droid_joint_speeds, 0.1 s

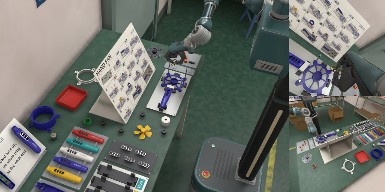R joints 84 41 -115 127 29 -75 102, 445 -62 863, 0 0 -100, 100 1 0, 6, tips 18 32 106, 18 61 108, 6 44 64, -10 41 57, -22 41 52. Torso joints 709. Base. Camera 197 1239 1963, 20 -67 -72, -94 -34 5

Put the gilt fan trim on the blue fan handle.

[-0.05, -0.68, 0.24, -0.14, 0.25, -0.45, 0.24, 1.00, 0.000, 0.000, 0.000, 0.000, 0.000, 0.000, 0.000, 0.000, 0.000, 0.000, 0.000, 0.000, 0.000, 0.000, 0.000, 0.009, 0.000, 0.000, 0.00]
